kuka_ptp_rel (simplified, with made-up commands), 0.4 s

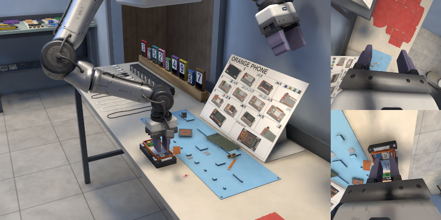R joints 11 46 -62 107 32 -71 72, 283 -240 62, 0 0 -100, -26 -97 0, 20. L joints 77 -3 -80 73 42 -86 -108, 624 -116 442, 56 0 -83, -1 -100 -1, 63. Torso joints 603. Base. Camera 1060 -900 645, -69 60 -41, 66 75 0

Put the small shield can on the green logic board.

R: PTP_REL {A1 2.06, A2 -3.33, A3 -0.64, A4 -1.71, A5 -0.40, A6 -2.09, A7 -1.35}
R: GRIP(29.2)
L: PTP_REL {A1 0.03, A2 0.08, A3 0.00, A4 0.04, A5 0.01, A6 -0.01, A7 -0.05}
